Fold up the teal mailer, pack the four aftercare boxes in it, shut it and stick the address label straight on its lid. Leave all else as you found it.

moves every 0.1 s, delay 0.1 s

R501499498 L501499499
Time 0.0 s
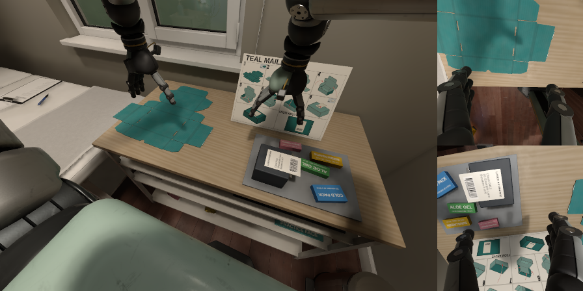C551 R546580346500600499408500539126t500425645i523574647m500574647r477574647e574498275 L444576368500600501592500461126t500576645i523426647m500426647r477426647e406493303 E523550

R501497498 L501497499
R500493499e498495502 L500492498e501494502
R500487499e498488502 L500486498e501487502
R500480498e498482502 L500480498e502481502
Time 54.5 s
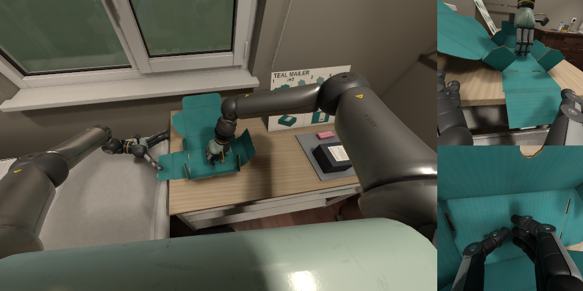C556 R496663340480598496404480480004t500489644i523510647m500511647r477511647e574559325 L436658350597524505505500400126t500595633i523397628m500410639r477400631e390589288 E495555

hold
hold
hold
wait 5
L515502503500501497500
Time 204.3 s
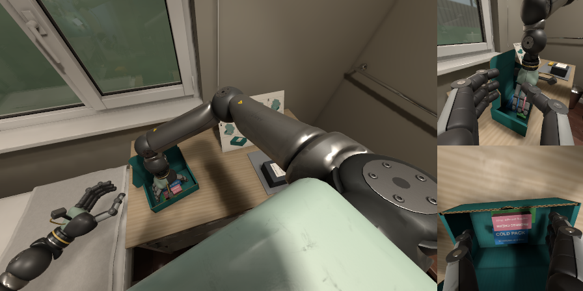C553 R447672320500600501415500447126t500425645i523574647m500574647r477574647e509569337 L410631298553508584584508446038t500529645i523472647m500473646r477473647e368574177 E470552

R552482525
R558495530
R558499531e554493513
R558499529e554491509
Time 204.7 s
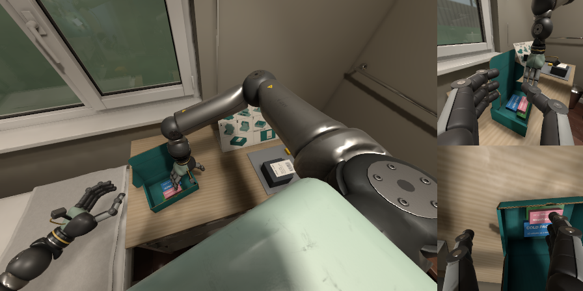C553 R468665331499600501415500447126t500425645i523574647m500574647r477574647e530563346 L410631298553508584584508446038t500529645i523472647m500473646r477473647e368574177 E470552

R560499527500501499500e556493505
R560499525500502499500e557493501
R560498524500503500500e558494496
R562499522500503500500e558495491
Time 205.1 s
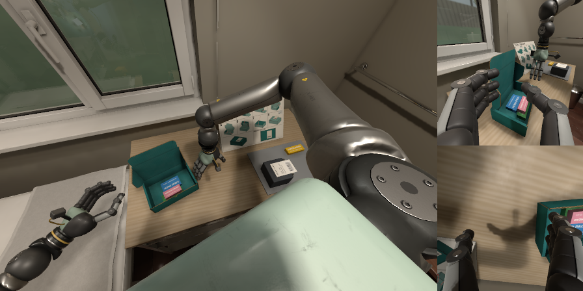C553 R494664343500600501414500449126t500425645i523574647m500574647r477574647e555558349 L409631298553508584584508446038t500529645i523472647m500473646r477473647e368573176 E470552

R562498522500503500500e557494487
R562499521500503500500e552494484
R562498521500503499500
R561497522500503500500
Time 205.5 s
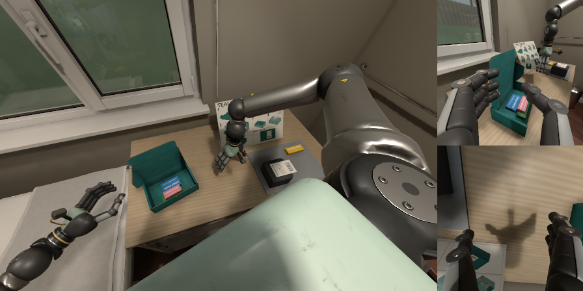C553 R520665352500600500412500453126t500425645i523574647m500574647r477574647e581557343 L409631298553508584584508446038t500529645i523472647m500473646r477473647e367574177 E470552

R562498522500504500500
R561498521500504500500
R560498521500503499500
R561498522500503499500
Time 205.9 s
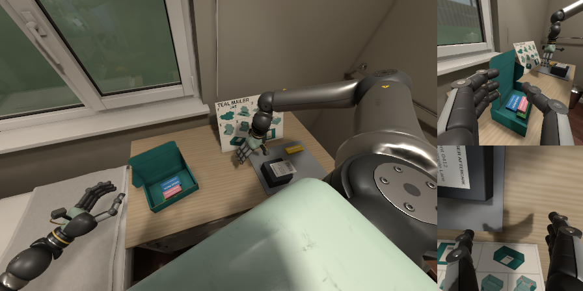C553 R546664362499600500410499457126t500425645i523574647m500574647r477574647e601556332 L409631298553508584584508446038t500529645i523472647m500473646r477473647e367574177 E470552

R562498522500503500500
R561498521501503500500
R561498521501504499500
R561497521500504499500
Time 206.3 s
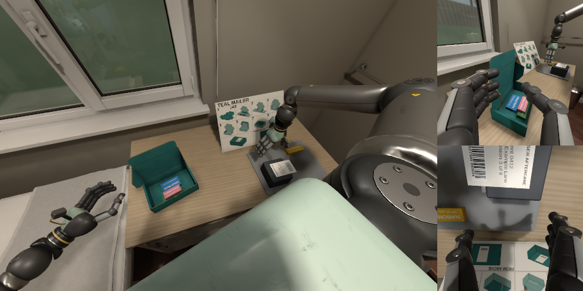C553 R573663372499600500408500461126t500425645i523574647m500574647r477574647e612555322 L409631298553508584584508446038t500529645i523472647m500473646r477473647e367574177 E470552

R561498520500503500500
R560498520500503500500
R557497520501503499500
R551497519501503499500
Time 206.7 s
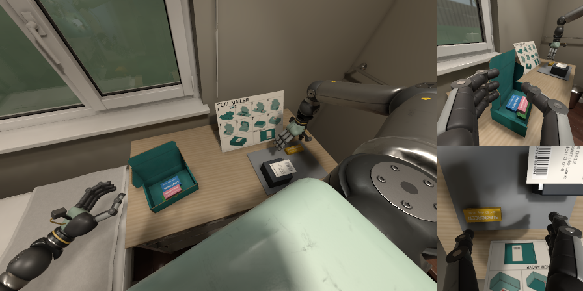C553 R599663382499600500406499466126t500425645i523574647m500574647r477574647e615556318 L409631298553508584584508446038t500529645i523472647m500473646r477473647e367574177 E470552

R543498514e493499509
R530498509500502499500e492499510
R513497505e494500505
Re498500502
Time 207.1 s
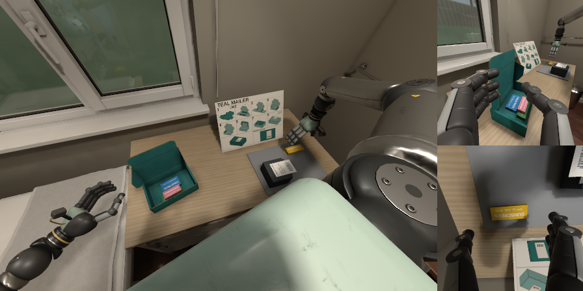C553 R615662387500600500405500469126t500425645i523574647m500574647r477574647e613555321 L409631298553508584584508446038t500529645i523472647m500473646r477473647e367574177 E470552

R499499498501500500500
hold
hold
R500517499
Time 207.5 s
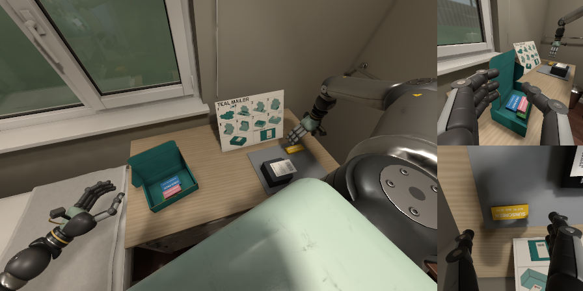C553 R615662387500600501405500469126t500425645i523574647m500574647r477574647e613555321 L409630298553508584584508446038t500529645i523472647m500473646r477473647e367573176 E470552

R500536500
R500545500
R499545499500499500500
R499539498
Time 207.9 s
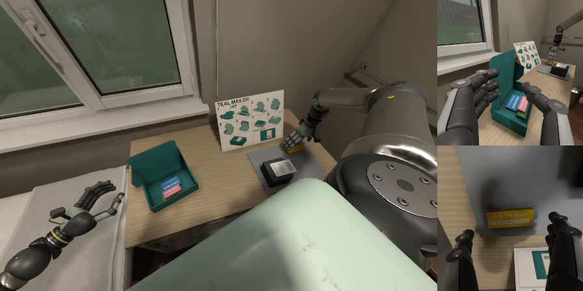C553 R615680387500600500405500469126t500425645i523574647m500574647r477574647e606562327 L409631298553508584584508446038t500529645i523472647m500473646r477473647e367573176 E470552

R500527499
R500514499
hold
hold
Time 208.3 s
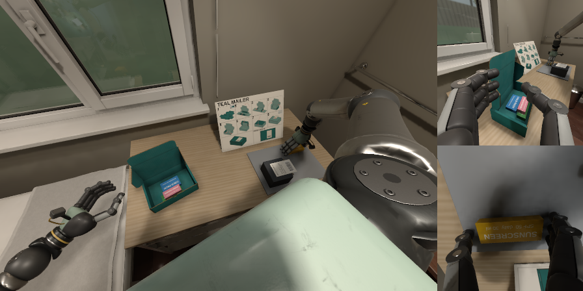C553 R615688388500600500405500468126t500425645i523574647m500574647r477574647e602567329 L409630298553508584584508446038t500529645i523472647m500473646r477473647e367573176 E470552

R500498498
hold
Rt500502500i500499500m500498500r500499500
Rt500506500i500495500m500494500r500495500
Rt500509500i500492500m500492500r500492500
Rt500510500i500490500m500490500r500490500
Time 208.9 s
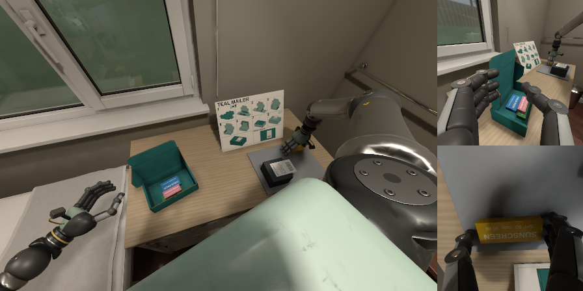C553 R615688387500600500405500468124t500429645i523570647m500570647r477570647e602566329 L409630298553508584584508446038t500529645i523472647m500473646r477473647e367573176 E470552

Rt500510499i500490499m500490499r500490499
Rt500508499i500490499m500490499r500490499
Rt500504501i500495500m500500499r500496500
Rt500499502i500501501m500502501r500502501
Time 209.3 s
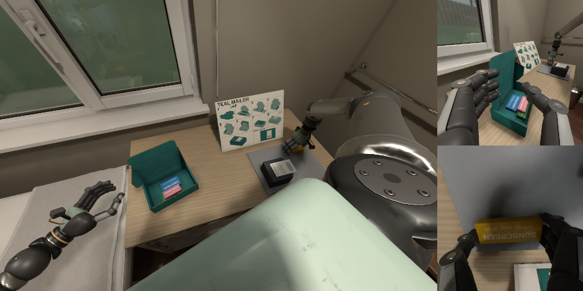C553 R615688387500600500405500468106t500436644i523560646m500560646r477559646e602566329 L409630298553508584584508446038t500529645i523472647m500473646r477473647e367573176 E470552

Rt500504503i500501501m500501501r500501501
Rt500507503i500498501m500497501r500498501
Rt500506502
Rt500508501i500493501m500494501r500494501
Rr500494500
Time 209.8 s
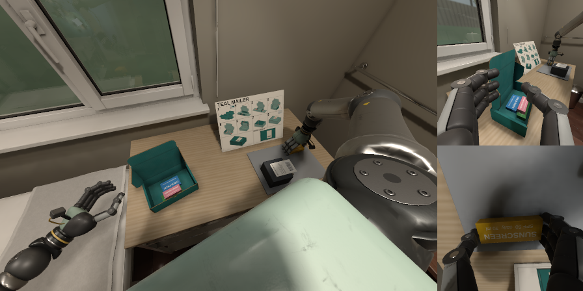C553 R615688387500600500405500468106t500437646i523560647m500560647r477559647e603566329 L409630298553508584584508446038t500529645i523472647m500473646r477473647e367573176 E470552

R500499499
Rm500495500
hold
R500495499m500496500
R500472499
R498449498
R489441494
